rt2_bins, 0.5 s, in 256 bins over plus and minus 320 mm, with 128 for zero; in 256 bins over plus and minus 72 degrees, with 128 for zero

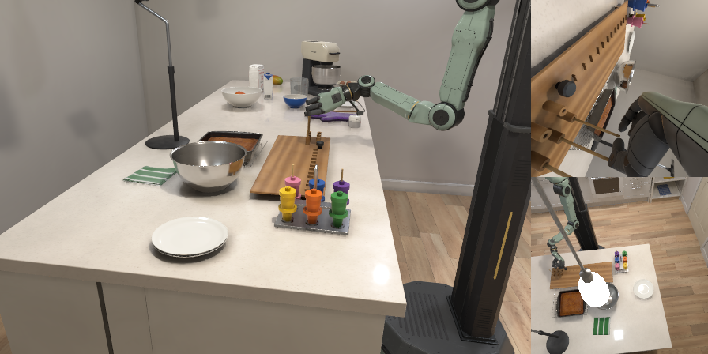R 623 -175 170, 83 -36 -42, 40 91 1, 6, tips 22 38 129, 24 74 131, 8 52 90, -14 48 80. Base. Camera 496 1556 588, 16 -91 -38, -98 -17 0

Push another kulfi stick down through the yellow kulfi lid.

0 128 128 124 128 128 128 242 128 128 128 128 128 128 128 128 128 128 128 128 128 128 128
